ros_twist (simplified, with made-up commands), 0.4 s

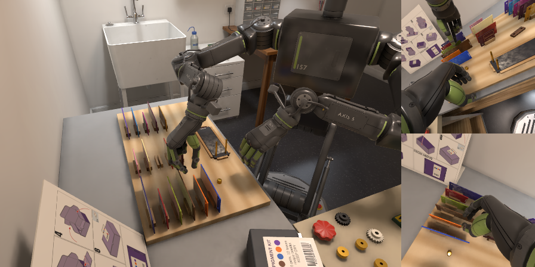R 592 -221 116, 8 30 -95, 71 -68 -16, 13, tips 15 33 124, 24 60 126, 7 61 125, -10 40 66, -22 39 60. L 430 -89 88, -9 -11 -99, -80 61 0, 35, tips 15 -22 125, 21 -71 125, 4 -72 126, -12 -73 122, -27 -75 109. Base. Camera 1046 66 618, -71 -39 -59, -48 88 0

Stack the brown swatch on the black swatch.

right_twist: {linear: {x: 0.095, y: 0.048, z: -0.043}, angular: {x: -0.21, y: -0.33, z: 0.11}}
right_gripper: {position: 0.013}
right_thumb: {thumb_x: 0.000, thumb_y: 0.000, thumb_z: 0.000}
right_index: {index_x: 0.000, index_y: 0.000, index_z: 0.000}
right_middle: {middle_x: 0.000, middle_y: 0.000, middle_z: 0.000}
right_ring: {ring_x: 0.000, ring_y: 0.000, ring_z: 0.000}
right_little: {little_x: 0.000, little_y: 0.000, little_z: 0.000}
left_twist: {linear: {x: 0.000, y: 0.001, z: 0.000}, angular: {x: 0.00, y: 0.00, z: 0.00}}
left_gripper: {position: 0.035}
left_thumb: {thumb_x: 0.000, thumb_y: 0.000, thumb_z: 0.000}
left_index: {index_x: 0.000, index_y: 0.000, index_z: 0.000}
left_middle: {middle_x: 0.000, middle_y: 0.000, middle_z: 0.000}
left_ring: {ring_x: 0.000, ring_y: 0.000, ring_z: 0.000}
left_little: {little_x: 0.000, little_y: 0.000, little_z: 0.000}
cmd_vel: {linear: {x: 0.000, y: 0.000}, angular: {z: 0.000}}
